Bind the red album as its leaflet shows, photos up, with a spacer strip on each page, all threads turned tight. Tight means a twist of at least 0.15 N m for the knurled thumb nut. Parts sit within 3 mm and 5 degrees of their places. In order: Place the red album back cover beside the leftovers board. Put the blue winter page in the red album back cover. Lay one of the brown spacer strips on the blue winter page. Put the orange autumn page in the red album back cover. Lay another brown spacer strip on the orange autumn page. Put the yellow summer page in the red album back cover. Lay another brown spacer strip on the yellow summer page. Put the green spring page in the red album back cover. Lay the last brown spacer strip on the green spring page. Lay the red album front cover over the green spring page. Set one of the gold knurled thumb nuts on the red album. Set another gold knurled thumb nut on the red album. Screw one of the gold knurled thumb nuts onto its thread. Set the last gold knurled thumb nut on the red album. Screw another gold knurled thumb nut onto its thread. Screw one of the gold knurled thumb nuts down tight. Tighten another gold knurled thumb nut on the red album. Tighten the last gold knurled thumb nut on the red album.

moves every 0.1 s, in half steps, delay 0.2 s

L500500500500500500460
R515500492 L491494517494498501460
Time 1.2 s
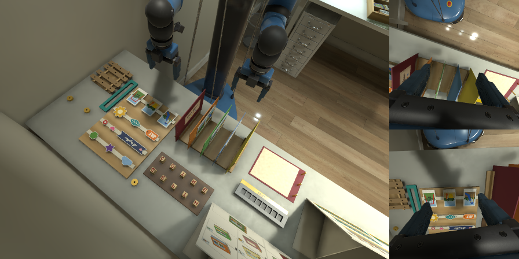C563 R484649386500600500589500454094e492613462 L561649365500600500589500454094e589616435

R542498479 L476484545481494503460
R566498466 L466476569473490506500
R584498459 L461470587466488511460
R593498453 L463468587465488513469
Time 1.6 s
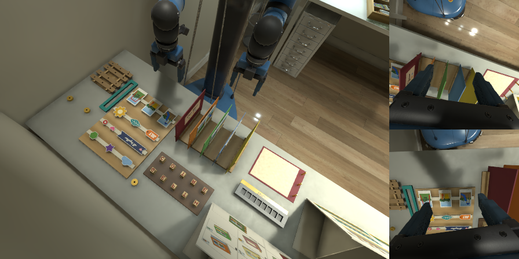C563 R490649382500600500589500454094e493612460 L558647371499600491590497457074e592616441

R600498450 L470472572471492514500
R595498451500500498500 L480480549482494511500
R574498459 L490490521
R547498473 L495498503500500502500
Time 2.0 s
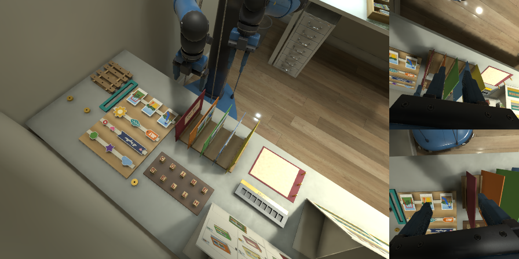C563 R511649372499600500589501454094e499608450 L551641388493594467594495465036e610612455

R520500489
hold
hold
L500500502
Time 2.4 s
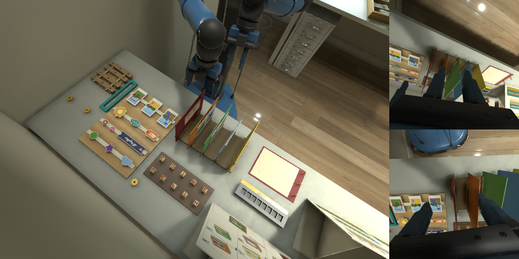C563 R520649367500600501589500454094e503605444 L550640389492594466594496466036e614610456

hold
R500500498
B500502500
B501507499
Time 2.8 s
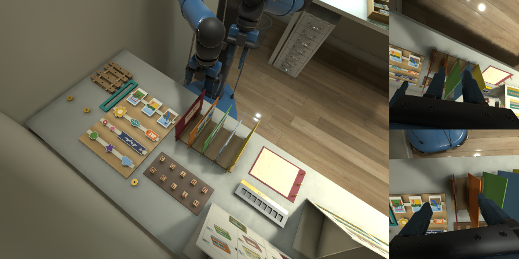C563 R520649368500600500589500454094e503605444 L550640389492594466594496466036e614610456

B501514498
B502520497
B502525497
B503531496
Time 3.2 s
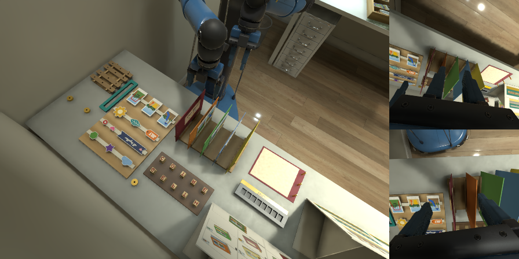C563 R523649365501600500589499454094e507605442 L553640387492594466594496465036e619610452

B503536495
B504541495
B504545494
B505548493
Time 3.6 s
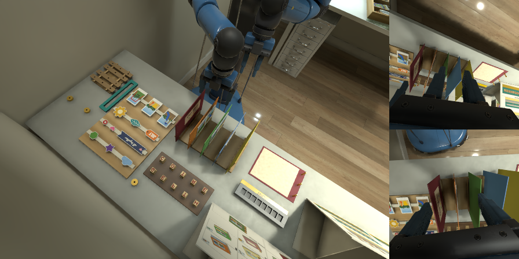C563 R533649358500600500588500453094e516605436 L564640379491594466593496464036e628610446

B505552493
B505555493
B505557493
B506558493
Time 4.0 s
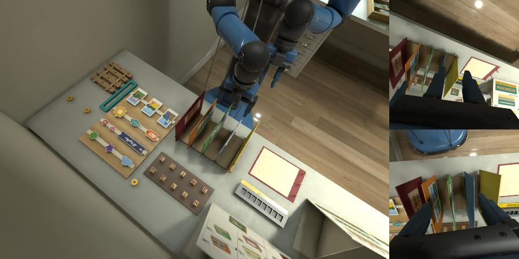C563 R551649345500600500587500451094e538605422 L582640365490594466592496462036e650610429

B506559492
B506560492
B505559492
B505559492
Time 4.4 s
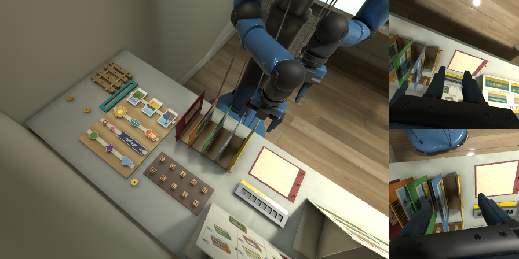C563 R568649332500600500586500449094e554605412 L599640352490594467592496460036e665610417

B505557493
B506555493
B505552493
B504549494
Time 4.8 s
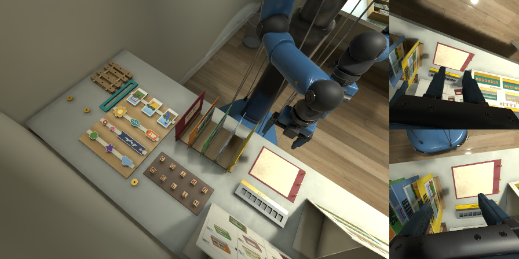C563 R586649318500600500585500447094e574605397 L618640337489594467591496458036e686610400

B504544494
B504540495
B503536495
B503531496
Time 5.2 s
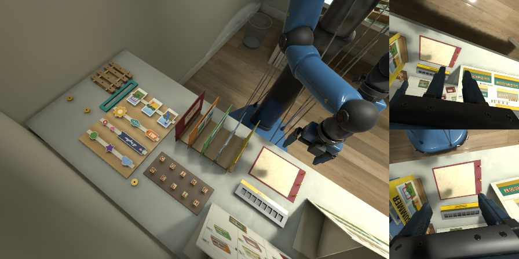C563 R601649306500600500584500445094e590605385 L633640324488594467590496456036e702610385

B503525497
B502519498
B501513498
B500507499
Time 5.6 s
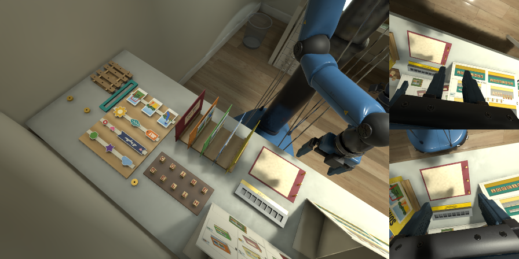C563 R610649298500600500583500444094e602605376 L643640316488594468589496455036e714610375

L497498504498500500500
L497498504
hold
hold
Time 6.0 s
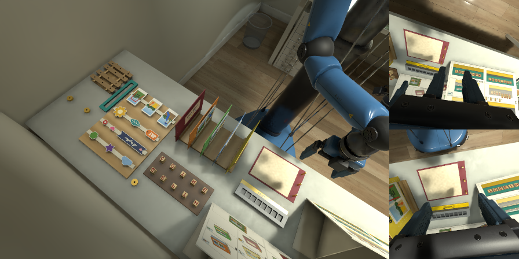C563 R611649297500600500583500444094e604605375 L644640315488594467589496455036e716610374

hold
hold
R500508500e500510500 L500508500e500510500
R500524502e500524500 L500524502e500524500
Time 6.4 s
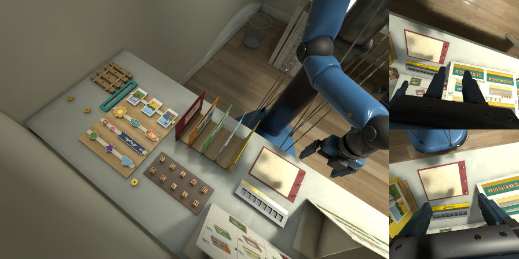C563 R611649297500600500583500444094e604605375 L644640315488594467589496455036e716610374

R500536502e500536500 L500536502e500536500
R500538500e500540500 L500538500e500540500
R500528498e500532500 L500528500e498532500
R500512498e500516500 L500512500e500516500
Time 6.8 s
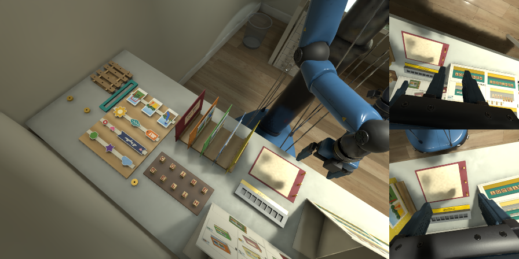C563 R611656297500600500583500444094e604612375 L644647315488594467589496455036e716617374

R500502500
L500500500
hold
hold
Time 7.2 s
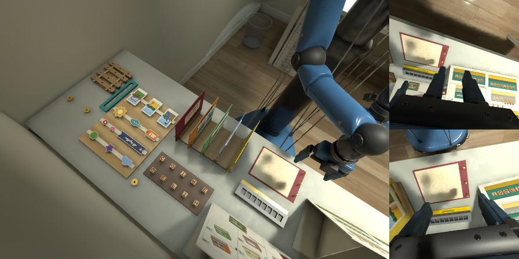C563 R611658297500600500583500444094e604614375 L644649315488594467589496455036e716619373

R520524487
R539546472
R544550469
R541542474
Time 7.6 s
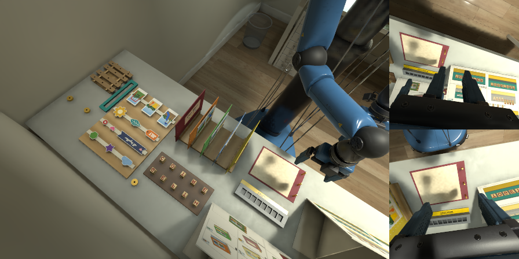C563 R615663294500600501583500444094e605612373 L643649315488594467589496455036e716619373

R525524486
hold
R500500502
hold
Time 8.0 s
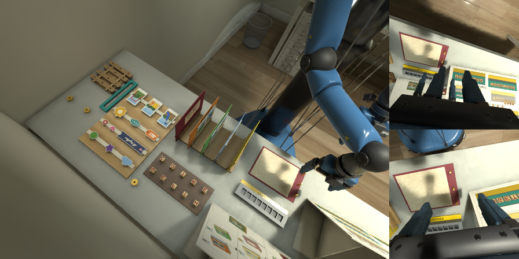C563 R621669291500600501583500444094e608610369 L644649315488594467589496455036e716619373

hold
hold
R500530500500502502460
R498560500500502502460
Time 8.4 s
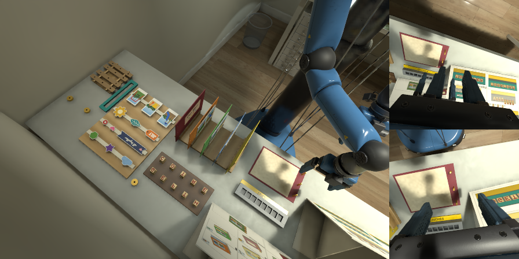C563 R621669291500600500583500444094e608610370 L643649315488594467589496455036e716619374

R498576502500500500460
R498576502498500500460
R498566502498500500460
R500554500498500500467
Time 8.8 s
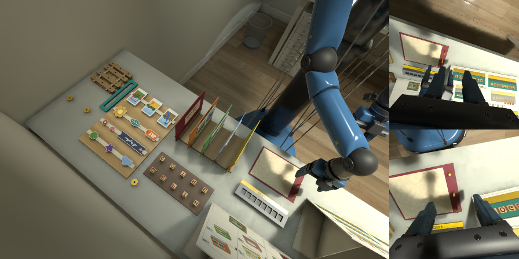C563 R621682291500600501583501444070e608610369 L644649315488594467589496455036e716619373

R500548500
R500542502500500500466
R500522500
hold
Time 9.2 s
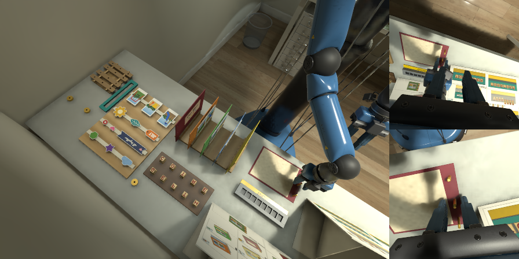C563 R620695291500600500582500443016e608607365 L644649315488594467589496455036e716619373

R500500500
R500498500
R500484500
R500468500
R502466500502506500500
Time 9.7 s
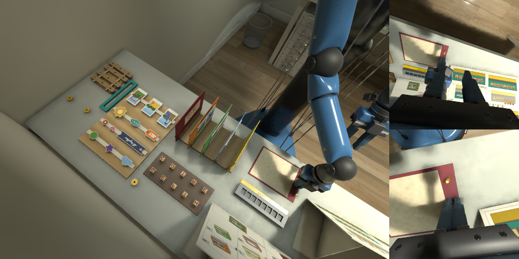C563 R620695291500600500583500443005e608607365 L644649315488594467589496455036e716619374

R504470501502516498500
R504474503505530497500
R501480506507542497500
R492486511507548497500
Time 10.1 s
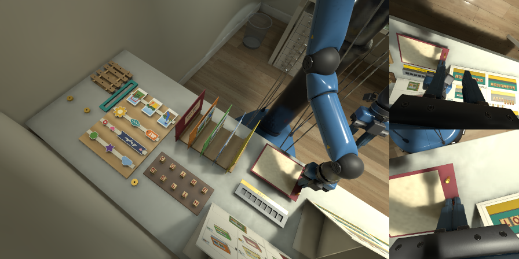C563 R621689291501600501577500436005e608609367 L644649315488594467589496455036e716619373

R480492523507552497500
R464498545505552495500
R453504565503550494500
R452510591501538496500
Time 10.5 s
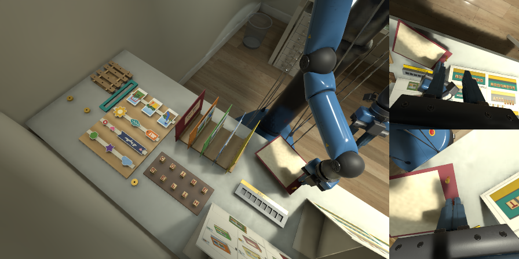C563 R618686295505600504548501412005e605612372 L644649315488594467589496455036e716619374

R458510609500520498500
R464508618500502500500
R472504621500486500500
R475502624498470502500
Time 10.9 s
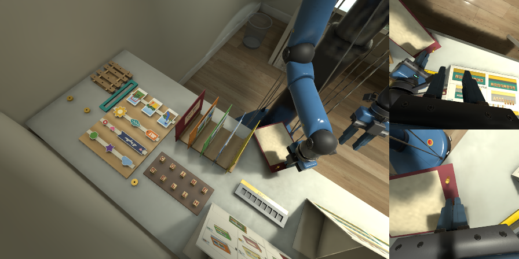C563 R609688312509600503527500404005e601620390 L643649315488594467589496455036e716619374

R474498621498460502500
R471494617498454502500
R468494610495450503500
R461496601495448505500
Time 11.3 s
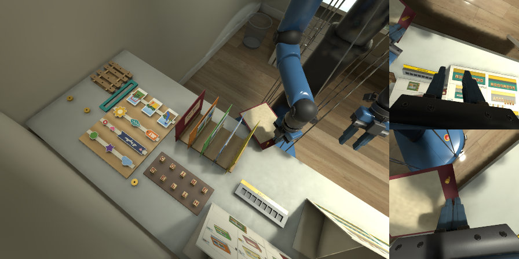C563 R603688339508600502545498411005e600625418 L644649315488594467589496455036e716619374

R454498594495446505500
R446502590493448507500
R439506585492454509500
R446508570494466509500
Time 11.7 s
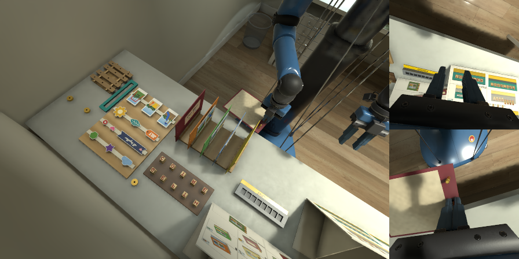C563 R593687364505600499579496439005e606620445 L643649315488594467589496455036e716619374

R459506550495478507500
R478504525497490506500
hold
hold
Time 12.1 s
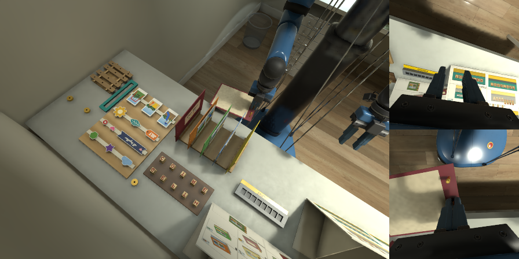C563 R583688377501600495591497458005e616617452 L644649315488594467589496455036e716619374

hold
B500499500
B503493497
B507483493
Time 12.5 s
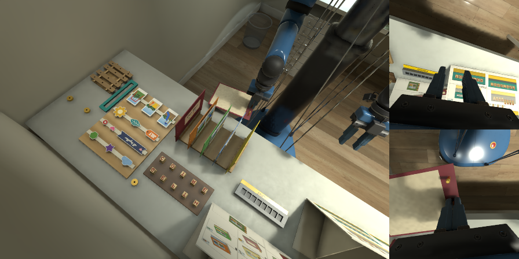C563 R582688378500600495591498459005e616616452 L643649315488594467589496455036e716619374

B512471488
B516461483
B520452480
R491502503 B522446478
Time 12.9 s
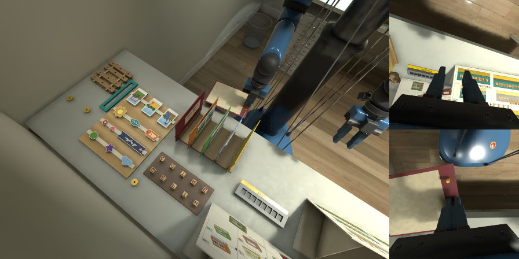C563 R576688381499600495590499457005e610616454 L636649317486593467588497453036e708619374

B523442476
B523443475
B521446477
B519451479
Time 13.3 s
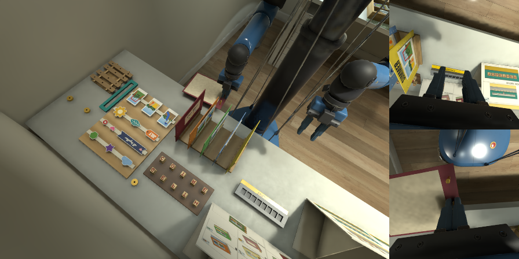C563 R548688392500600495587498451005e589616463 L604649324485594468585496448036e681619376

B517458482
B514468486
B509479491
B504491496
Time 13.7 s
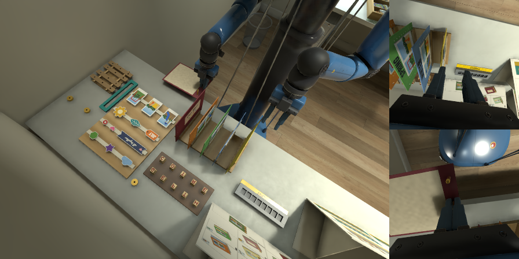C563 R523689405500600494584497445005e567616473 L573649334483594469581495442036e653619380

hold
hold
hold
hold
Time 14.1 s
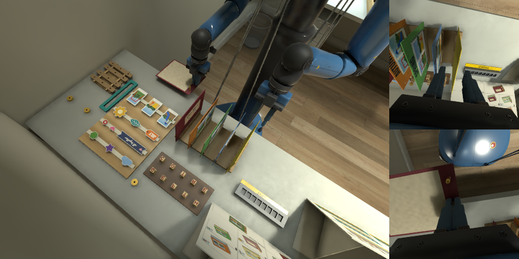C563 R519688407499600495583497444005e566616475 L569649335482594469580496441036e650619380

hold
hold
hold
hold
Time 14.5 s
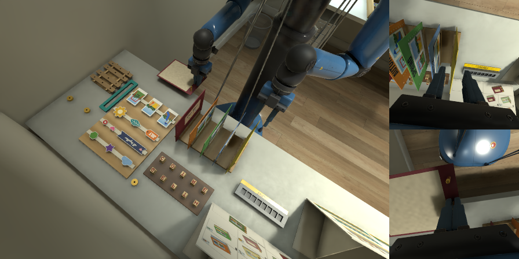C563 R519688407499600495583498444005e566616475 L569649335482594469580496441036e651619380

hold
R485492491504502501500
R463488480506504501500
R431492464512508502500
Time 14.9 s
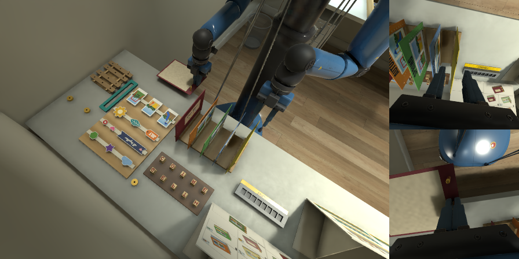C563 R519688407499600495583498444005e565616475 L569649335482594469580496441036e650619380

R411498453518510503500
R417514448510504500500
R439530451496498497500
R468530470492496499500
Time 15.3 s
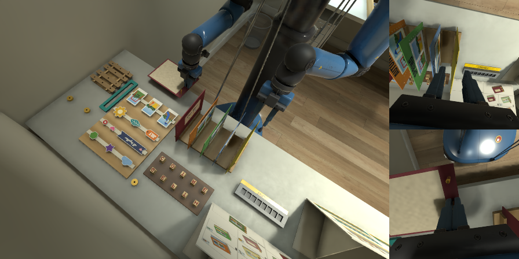C563 R506687400498600503580503440005e557622460 L569649335482593469580496441036e650619381

R489522490
R500512498
hold
R500498500
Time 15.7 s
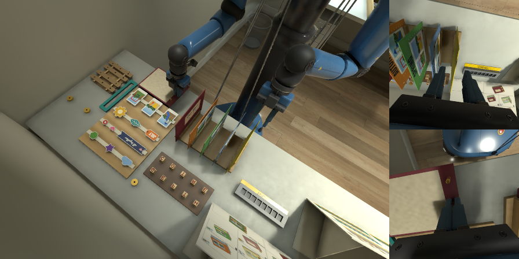C563 R497694393500600501581500441005e550624451 L569649335482594469580496441036e650619380

hold
hold
hold
R500504502500498502500
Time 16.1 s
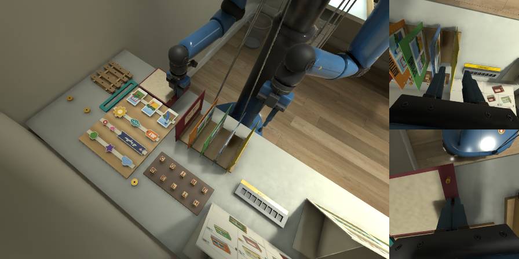C563 R497694393500600500581500441005e550624452 L569649335482594469580496441036e650619380

R500510502
R500510500
R498506500
R498502500500500500500
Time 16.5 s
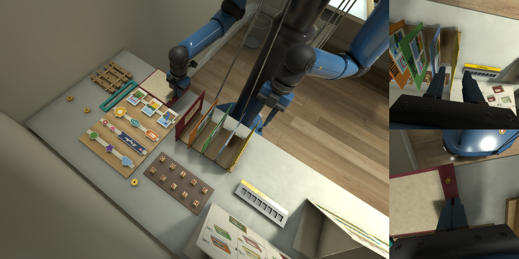C563 R497695393499600500581501442005e551624452 L569649335482594469580496441036e650619380

R500500500
hold
hold
R500500500500500500525
R500500500
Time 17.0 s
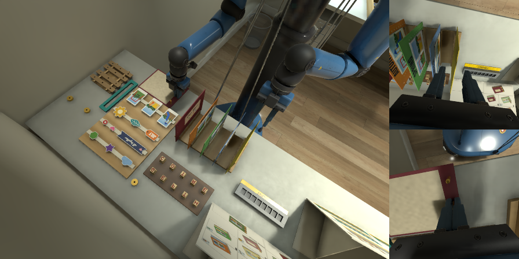C563 R497696393499600500581500442005e550624451 L569649335482594469580496441036e650619380

hold
hold
hold
hold
R500486500 L486500498502500500497
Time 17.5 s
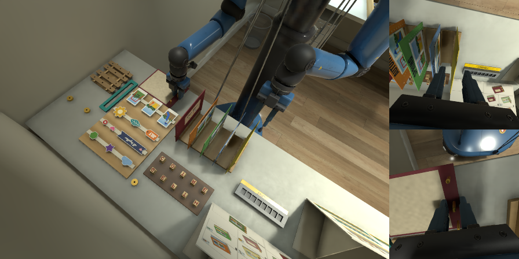C563 R497696393500600500581500442030e550624451 L569649335482594469580496441036e650619380

R500460500 L463502492504498499497
R494444497497496508506 L436502483506496499500
R484444489492488523500 L414498478509494497500
R462456473487480540500 L422502481511494498500
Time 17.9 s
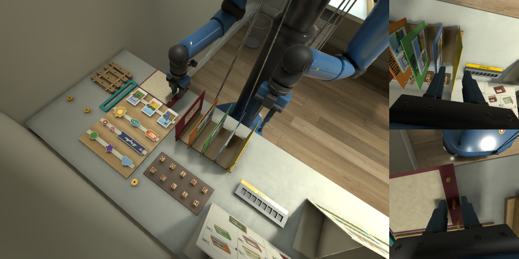C563 R497692393499600500581501442030e551624452 L566649334483594471581496441036e646621379

R439472453481474556500 L449520490509496497500
R419484438477470565500 L478526496
R408492430477468567500
R407494426475468567500 L502502500500500500500
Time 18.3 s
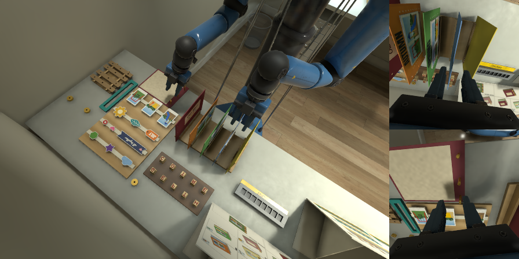C563 R489682387472595488586519452036e554623457 L550651330486596476583499444033e628624372

R409490426473466566500 L500500500
R418486432473464564500
R432482446474462561500
R445476465474462559500
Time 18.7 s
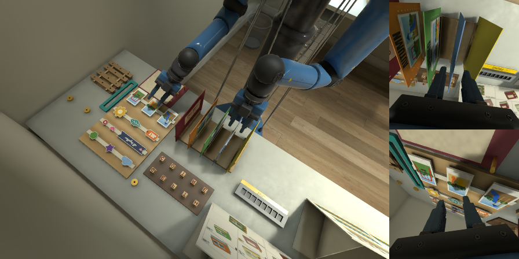C563 R469681371437568461578553466036e553623456 L550653330486596477583499445033e627624372

R462470486475460555500
R477466502477458551500
R490462525479458551500
R501460545482460550500
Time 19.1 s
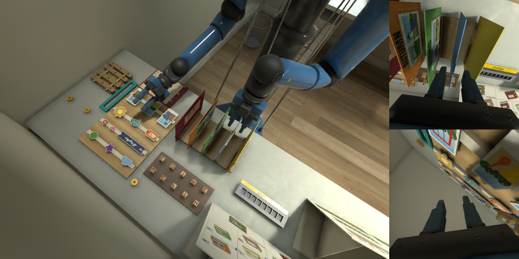C563 R457676362432528432558577473036e551624450 L549653330486596477583498445033e627624372

R512456561484458548500
R525450571484456548500
R534444579484454548500
R539440583486450550500
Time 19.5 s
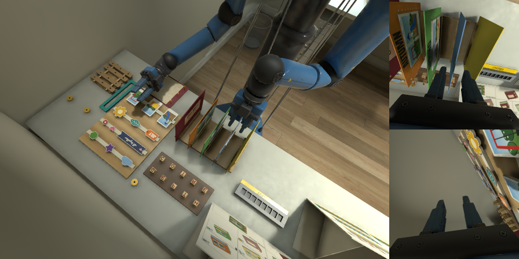C563 R457667371453495412534591477036e547625445 L550653330486596477583499445033e627624372

R538440587487446553500
R528450574489452543500
R516462551491462529500
R506478525495478517500
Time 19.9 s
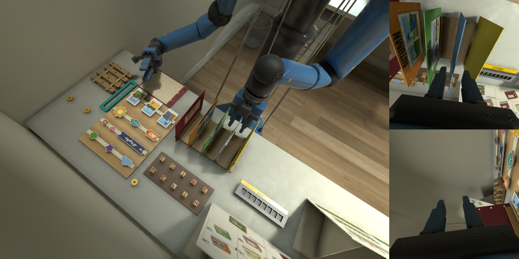C563 R465655389494475403508596475036e535624444 L550653330486596477583499445033e627624372

R501490508
hold
hold
hold
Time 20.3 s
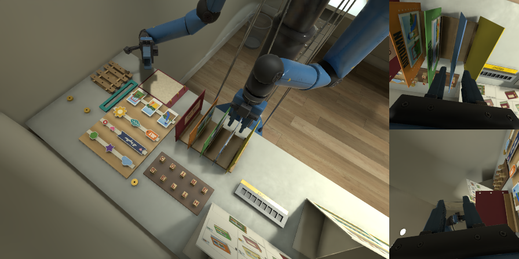C563 R467650397515472405499596472036e525623446 L549653330486596477583498445033e627624372

hold
hold
R496498497 L498498500
R498498498
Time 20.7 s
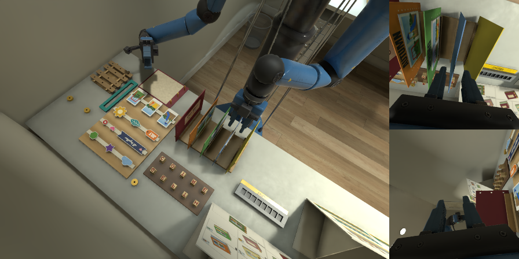C563 R467650396515472405499596472036e525623446 L550653330486596477583498445033e627624372

L500500500
hold
hold
L502520500
L502542500
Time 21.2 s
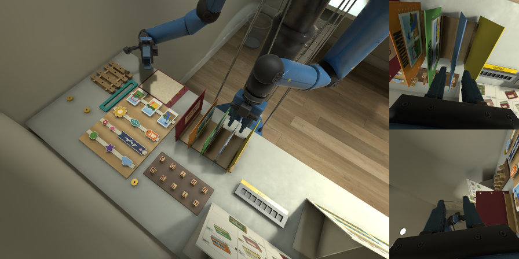C563 R467650396515472405499596472036e525623446 L549653330486596477583499445033e627624371

L502556500
L502558500
L502552500
L502542500500498500467
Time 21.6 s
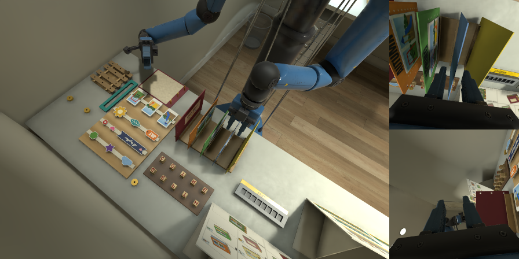C563 R467650396515472405499596472036e525623446 L549661330486596477583498445033e629624372

L500524502
hold
hold
hold
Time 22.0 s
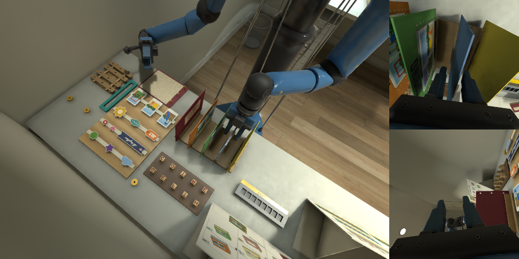C563 R467650396515472405499596472036e525623446 L550670330487596476584498445019e631624373

hold
L502498498
L502488500
L500476500500500500500
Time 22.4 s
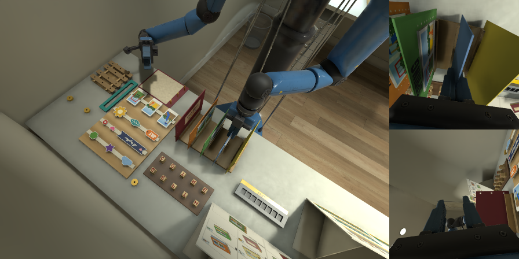C563 R467650396515472405499596472036e525623446 L550670330487596477584498445006e631624373

L500464500
L500456500
L500450500
L502444498502500502500
